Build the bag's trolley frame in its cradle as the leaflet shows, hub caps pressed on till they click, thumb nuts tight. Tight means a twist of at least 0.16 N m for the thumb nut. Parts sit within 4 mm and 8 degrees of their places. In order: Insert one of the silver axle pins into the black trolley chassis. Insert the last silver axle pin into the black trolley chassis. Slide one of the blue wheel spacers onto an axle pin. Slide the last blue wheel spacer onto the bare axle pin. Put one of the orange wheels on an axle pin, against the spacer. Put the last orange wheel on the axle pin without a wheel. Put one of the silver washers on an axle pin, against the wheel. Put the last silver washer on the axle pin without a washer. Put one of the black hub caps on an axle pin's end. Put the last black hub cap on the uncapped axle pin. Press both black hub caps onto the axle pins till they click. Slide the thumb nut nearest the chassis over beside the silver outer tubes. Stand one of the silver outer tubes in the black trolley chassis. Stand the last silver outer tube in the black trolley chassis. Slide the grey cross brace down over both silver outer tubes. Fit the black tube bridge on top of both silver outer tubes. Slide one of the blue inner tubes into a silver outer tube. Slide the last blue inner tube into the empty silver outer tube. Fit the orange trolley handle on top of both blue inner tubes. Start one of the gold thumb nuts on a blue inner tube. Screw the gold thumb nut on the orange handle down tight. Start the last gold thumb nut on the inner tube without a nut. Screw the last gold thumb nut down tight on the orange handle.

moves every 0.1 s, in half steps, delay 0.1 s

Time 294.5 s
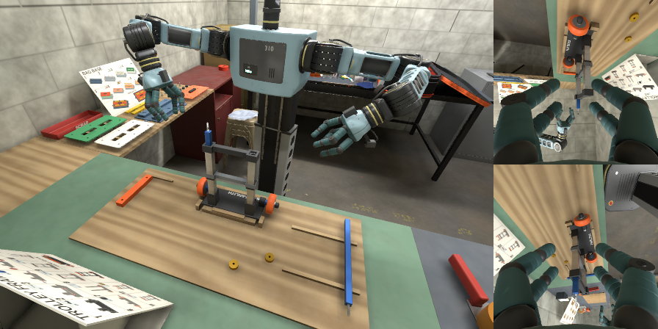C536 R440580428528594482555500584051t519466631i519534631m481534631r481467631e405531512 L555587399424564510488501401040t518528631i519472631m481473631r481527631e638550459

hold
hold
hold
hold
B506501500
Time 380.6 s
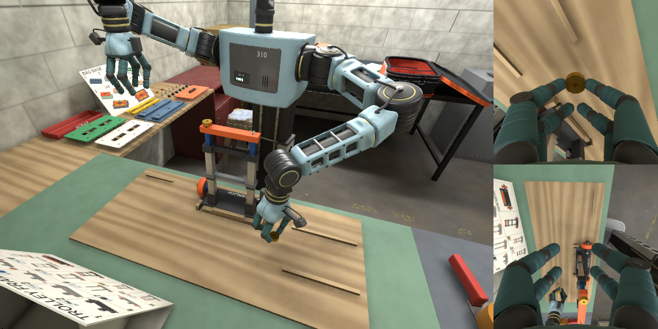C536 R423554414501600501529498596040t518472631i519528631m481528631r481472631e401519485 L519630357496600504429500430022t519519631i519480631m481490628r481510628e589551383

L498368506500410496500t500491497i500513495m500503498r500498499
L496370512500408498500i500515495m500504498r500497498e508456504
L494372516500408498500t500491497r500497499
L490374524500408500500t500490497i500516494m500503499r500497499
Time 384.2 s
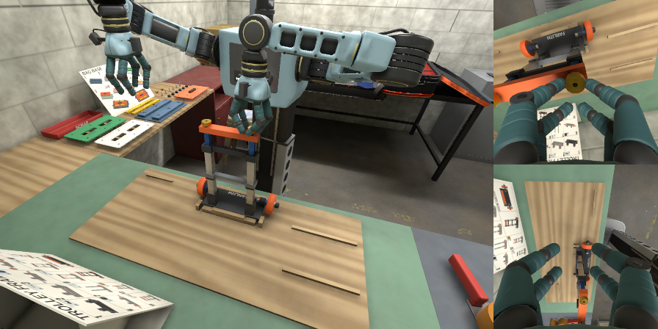C536 R423555414501600501529498596040t518472631i519528631m481528631r481472631e401519485 L503572390496600493583499445023t519519631i519480632m481488629r481511629e581527383

hold
hold
L502494502
L502490502t500494498i500509497
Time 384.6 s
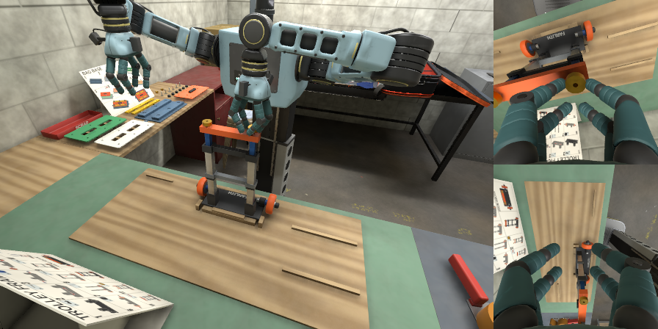C536 R423554414501600501529498596040t518472631i519528631m481528631r481472631e401519485 L503572391496600493583499445023t519519631i519480631m481488629r481512629e581527383

L502488502498500500500m500501499r500499499
L502486502i500510497
Lt500494498i500511497r500499499
Lt500493498i500512496m500502499r500498499
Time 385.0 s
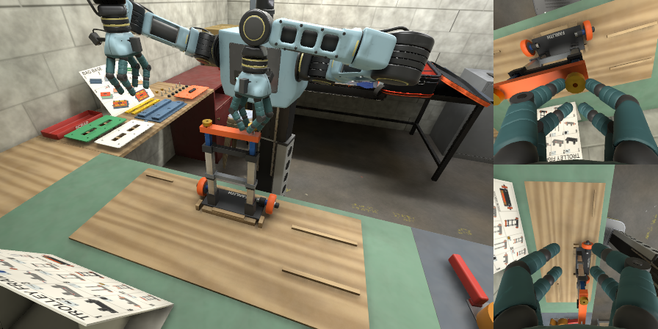C536 R423554414501600501529498596040t518472631i519528631m481528631r481472631e401519485 L503570390496600492583499445023t519519631i519480631m481489629r481511629e581527383

Lt500492497i500514495m500503499r500496499
Lt500491497i500515495m500504499r500496499
hold
Li500514495
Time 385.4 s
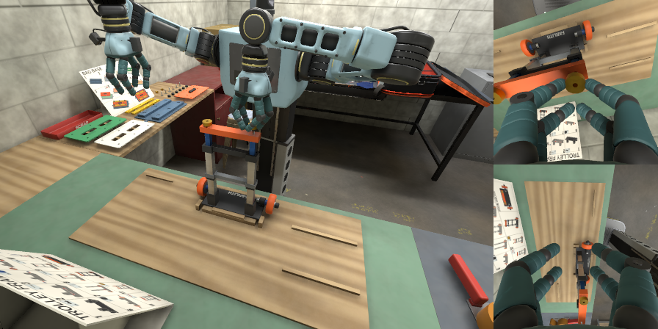C536 R423554414501600501529498596040t518472631i519528631m481528631r481472631e401519485 L503570390496600492583499445022t519518631i519480631m481492628r481508628e580526383

Lt500492498i500513496m500499500r500501500
Lt500493498i500512496m500498500r500502500
Lt500494498i500511497m500497501r500503501
Li500510497
Li500512496m500499500r500501500
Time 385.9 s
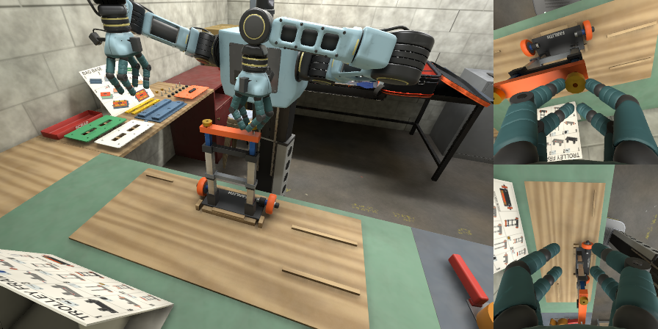C536 R423554414501600501529498596040t518472631i519528631m481528631r481472631e401519485 L503570390496600492583499445022t519519631i519480631m481490628r481509628e580526383

Lt500492498i500513496m500501500r500499500
Lt500492497i500514495m500503499r500497499
Lt500491497i500515495
Li500514495
Lt500492498
Lt500493498i500513496m500499500r500501500
L502502504500500502500i500512496
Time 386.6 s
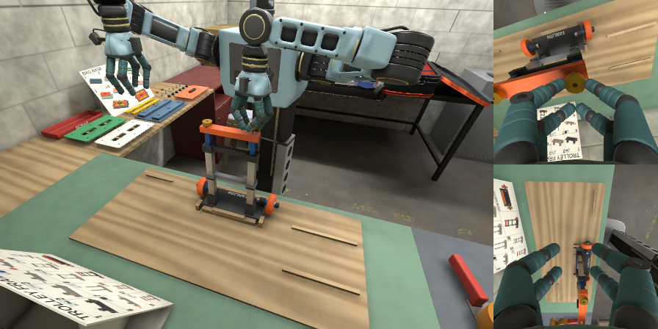C536 R423554414501600501529498596040t518472631i519528631m481528631r481472631e401519485 L503570390496600492583499445022t519518631i519480631m481492627r481508627e580526383

L504504506496500506500t500493498m500498501r500502501
L504508508
L504512506m500499500r500501500
L502514504
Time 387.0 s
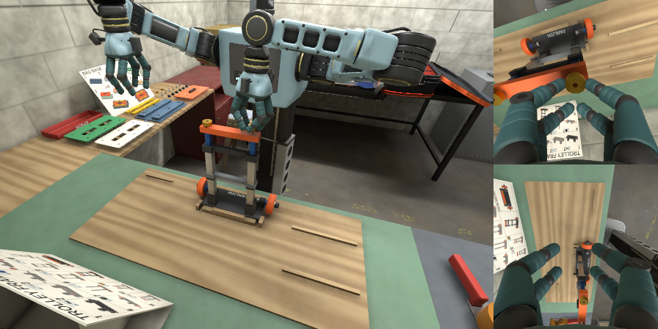C536 R423554414501600501529498596040t518472631i519528631m481528631r481472631e401519485 L504571391493599490583500445022t519518631i519480631m481491628r481509628e582527383

L502514502
L500510502
Lt500492497i500514495m500502499r500498499
Lt500491497i500515495m500503499r500497499
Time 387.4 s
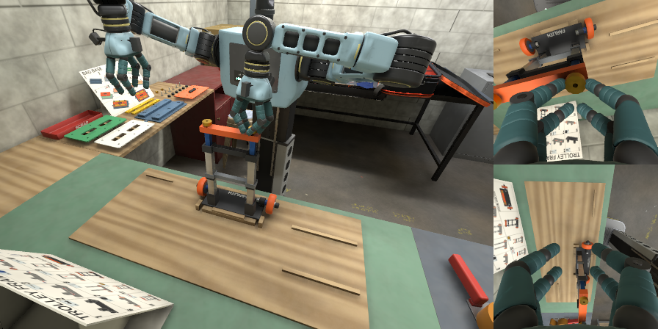C536 R423554414501600501529498596040t518472631i519528631m481528631r481472631e401519485 L504573391493599490583500445022t519519631i519480631m481490628r481509628e582528383

Lt500490497i500516495m500504499r500496499
Li500516494
hold
L500502502500508502500t500491497i500515495m500501500r500499500
L498502504500528502500i500514495m500499500r500501500
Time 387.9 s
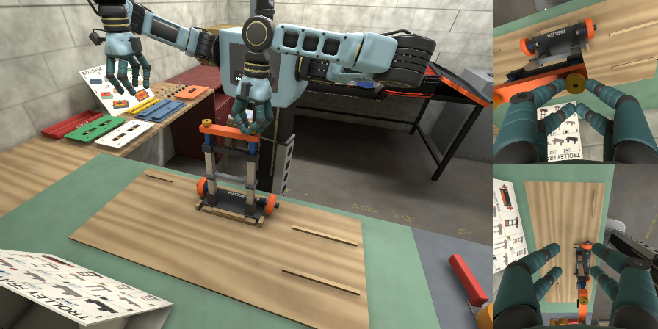C536 R423554414501600501529498596040t518472631i519528631m481528631r481472631e401519485 L504573391493599490583500445022t519518631i519481631m481493627r481507627e582528383

L496502508500556500500t500492498i500513496
L492500512498592500500
L490500516498618500500i500514496m500501500r500499500
L492502518500636502500t500491497i500514495e502514498
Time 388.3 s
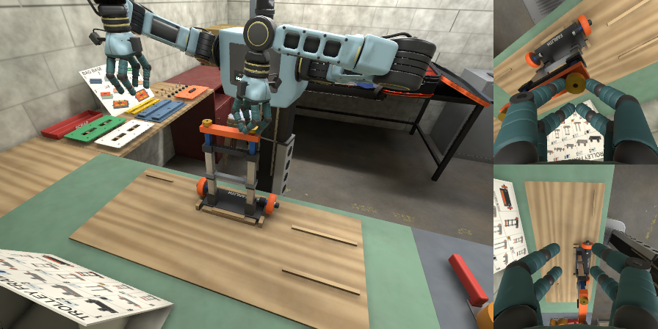C536 R423554414501600501529498596040t518472631i519528631m481528631r481472631e401519485 L502573393490599494551500414022t519519631i519480631m481492627r481508627e583530383

L494502520500640500500
L500502522500642500500
L504502524500642500500t500492498i500513496m500499500r500501500
L508502522500644500500
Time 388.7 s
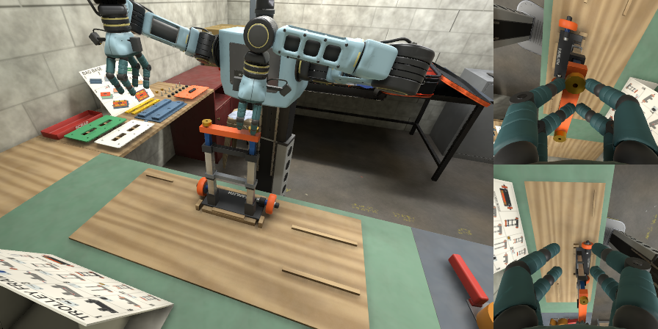C536 R423554414501600501529498596040t518472631i519528631m481528631r481472631e401518485 L502573396489599502481500402022t519518631i519480631m481492628r481507627e582531382

L510500520500644502500t500493498i500512496
L514500518502644502500
L516502514502642500500t500492498i500513496m500501500e488512494
L520502510500642500500t500491497i500514495r500499499
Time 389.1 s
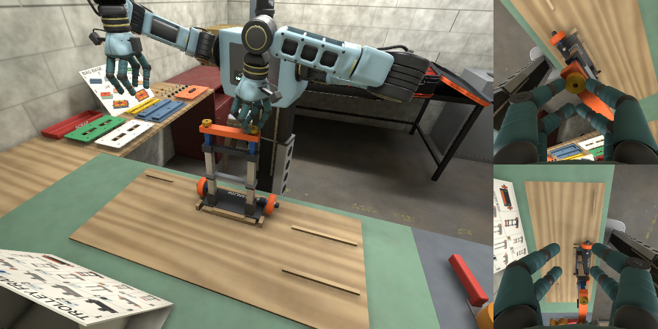C536 R423554414501600501529498596040t518472631i519528631m481528631r481472631e401519485 L504573399494599510415500448022t519519631i519480631m481491628r481508627e581535381

L522502508500642500500
L522502504500642500500
L520500500500644500500r500499500e486504496
L518500494500644500500m500501499e490486500
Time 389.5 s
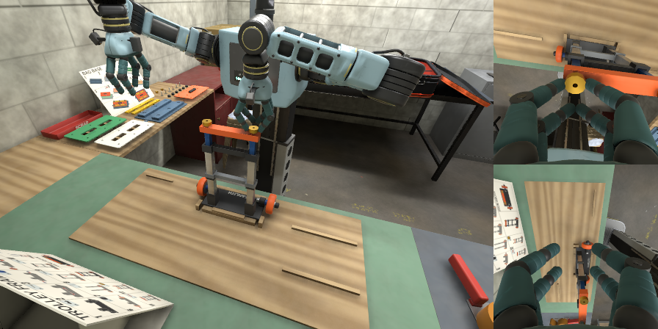C536 R423554414501600501529498596040t518472631i519528631m481528631r481472631e401518485 L507573399504599511404500528022t519518631i519480631m481492628r481508627e579537380

L518500490500644500500e494472504
L516500486500642500500e502474504
L512500484500640500500i500516495r500499500e500478504
L508502484500640500500t500491497m500502499r500498499e500480504
